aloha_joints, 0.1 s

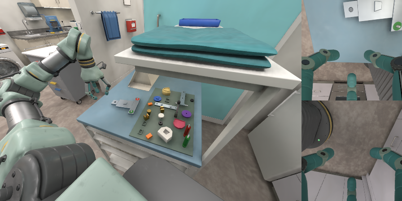R joints 87 102 -79 138 -123 117 -91, 237 -436 57, -1 -1 -100, -3 -100 1, 70, tips 0 -43 147, 38 22 147, -37 21 147. L joints 131 91 -103 111 -149 158 -91, 306 523 153, -1 0 -100, 72 -70 0, 50, tips 0 33 147, 29 -16 147, -29 -16 147. Torso joints 303. Base. Head 34 40. Camera 99 54 477, 63 43 -65, 56 -83 0
[2.282, 1.595, -1.791, 1.932, -2.604, 2.761, -1.595, 0.35, 0.000, 0.033, 0.147, 0.029, -0.016, 0.147, -0.029, -0.016, 0.147, 1.519, 1.785, -1.376, 2.415, -2.141, 2.041, -1.586, 0.50, 0.000, -0.043, 0.147, 0.038, 0.022, 0.147, -0.037, 0.021, 0.147, 0.303, 0.000, 0.000, 0.000, 0.599, 0.699]

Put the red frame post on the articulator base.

[2.288, 1.602, -1.779, 1.954, -2.624, 2.793, -1.605, 0.35, 0.000, 0.033, 0.147, 0.028, -0.016, 0.147, -0.028, -0.016, 0.147, 1.521, 1.807, -1.379, 2.417, -2.136, 2.029, -1.599, 0.50, 0.000, -0.043, 0.147, 0.037, 0.022, 0.146, -0.037, 0.022, 0.147, 0.303, 0.013, 0.012, -0.012, 0.598, 0.699]
